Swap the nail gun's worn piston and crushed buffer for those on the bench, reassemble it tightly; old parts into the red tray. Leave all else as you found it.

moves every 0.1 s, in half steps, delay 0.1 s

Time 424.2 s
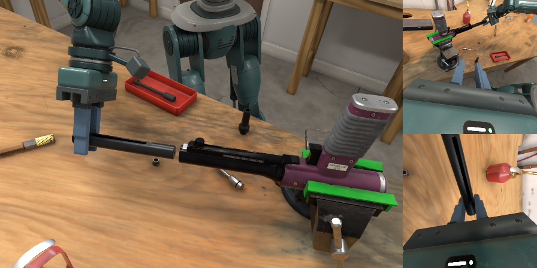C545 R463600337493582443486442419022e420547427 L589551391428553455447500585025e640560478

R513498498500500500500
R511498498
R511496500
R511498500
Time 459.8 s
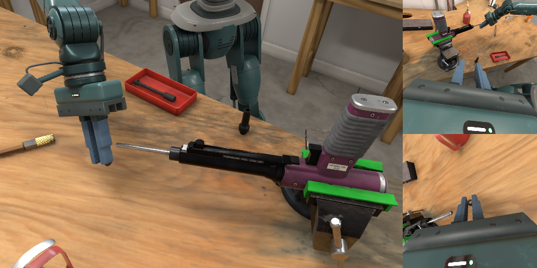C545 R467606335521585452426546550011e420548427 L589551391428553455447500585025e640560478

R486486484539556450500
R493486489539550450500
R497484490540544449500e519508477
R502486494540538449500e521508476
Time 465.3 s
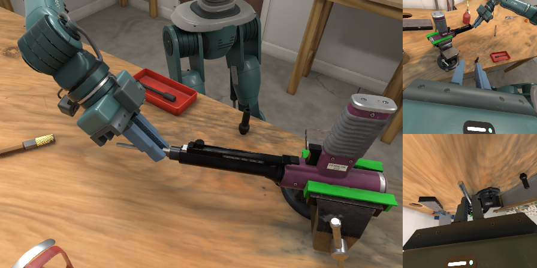C545 R494596334566573484516508598011e432557415 L589551391428553455447500585025e640560478

R502500501498500493500
R502502501499500491500
R503504499499500491500
R503502499498500493500
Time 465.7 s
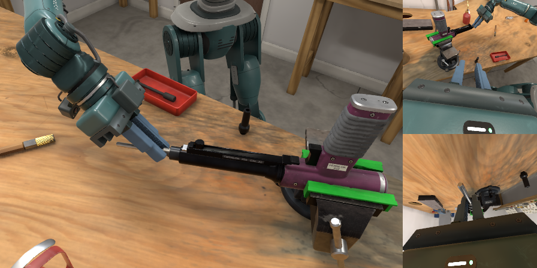C545 R494597334570570483516508598011e432558415 L589551391428553455447500585025e640560478

R500502500
hold
hold
hold
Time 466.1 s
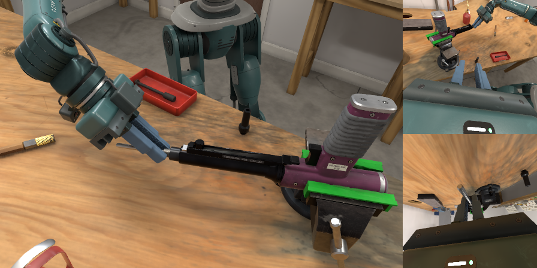C545 R494597334571568483516508598011e431558415 L589551391428553455447500585025e640560478

R500500500500500500513
hold
hold
hold
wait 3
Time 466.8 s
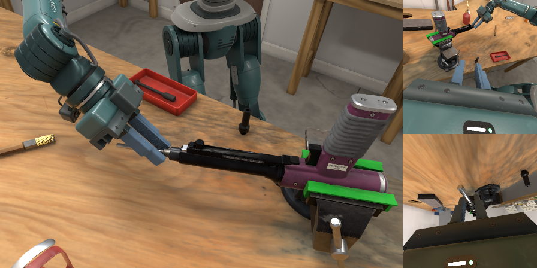C545 R494597334571568483516508598024e431558415 L589551391428553455447500585025e640560478

hold
R493494502
R479480505
R456476510500500500496
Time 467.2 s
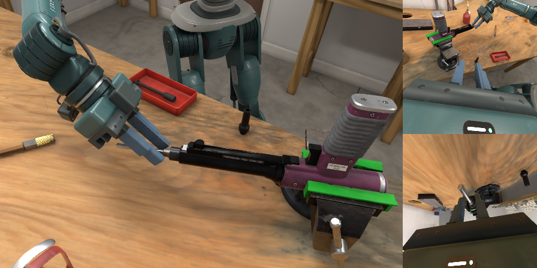C545 R491595335571568483516508598024e430557416 L589551391428553455447500585025e640560478

R434480512
R416492514499498497494
R407500515496496494500
R425504513488488487496
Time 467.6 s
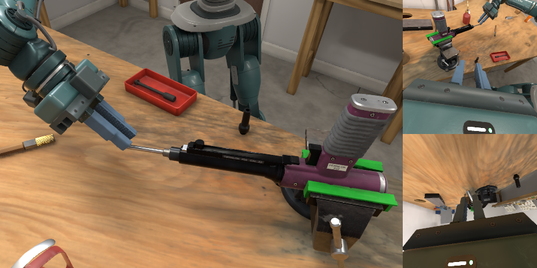C545 R476593338573566483515509598015e424553422 L589551391428553455447500585025e640560478

R461506507477480475500
R490508503470476466500
R502510501465478462500
R504508499462486463497
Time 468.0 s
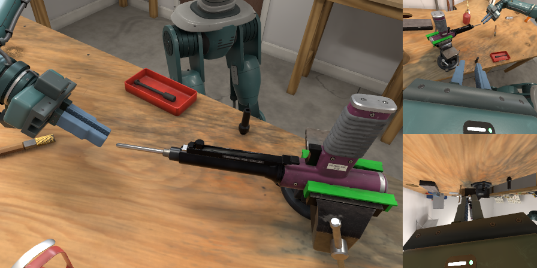C545 R471595339590540483504530595006e424557422 L589551391428553455447500585025e640560478

R504508499460492464500
R503506499458500468495
R503504497460506471500
R501504496464508476500
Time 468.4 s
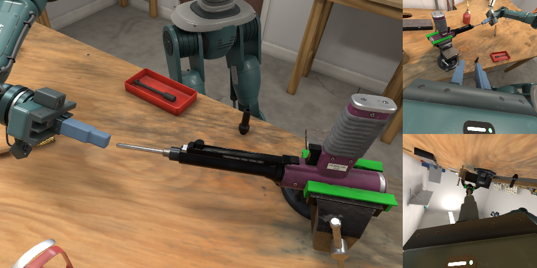C545 R472596339596515475514552584000e425564424 L589551391428553455447500585025e640560478

R501504498475508482500
R500502500485504488500
R500500500493502495500
hold
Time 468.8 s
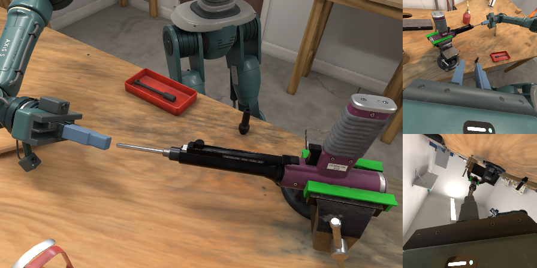C545 R472596338595502470522561576000e426568425 L589551391428553455447500585025e640560478

hold
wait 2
R511502498
R525502496
R536500494501496498500
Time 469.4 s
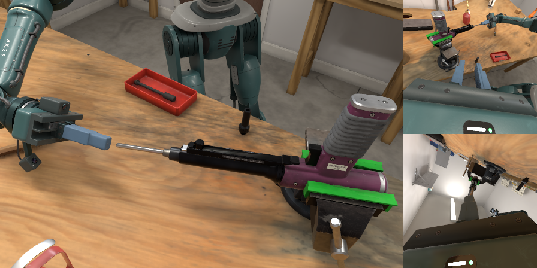C545 R473596338595503470522561576000e426568425 L589551391428553455447500585025e640560478

R543498492499492497500
R550498492499490496500
R551500493499490496500
R551500493499490496500
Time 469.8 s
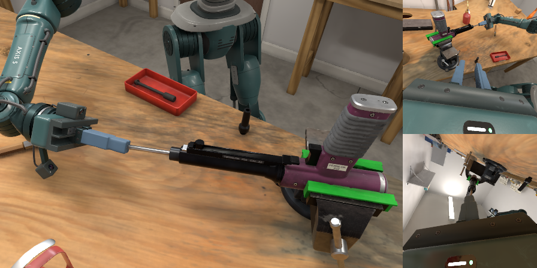C545 R482596337597500476519561577000e432572421 L589551391428553455447500585025e640560478

R550498492499490497500
R548498492499490497500
R541498493501492498500
R525500496501496498500
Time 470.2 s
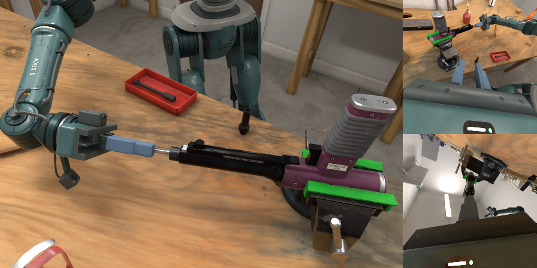C545 R492596335599498483515561578000e439575416 L589551391428553455447500585025e640560478

hold
hold
hold
R502500501
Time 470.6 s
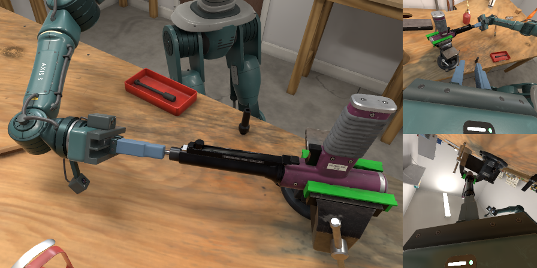C545 R494596334599497484514561578000e440575415 L589551391428553455447500585025e640560478

R504500499
R509500499
R513500498
R513500498
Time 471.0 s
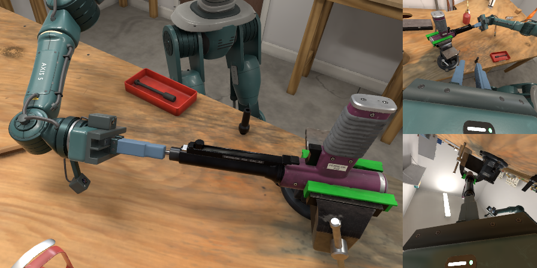C545 R495596334599497484514561578000e440575415 L589551391428553455447500585025e640560478

R511500498
R510500497
R509498499
R509498499
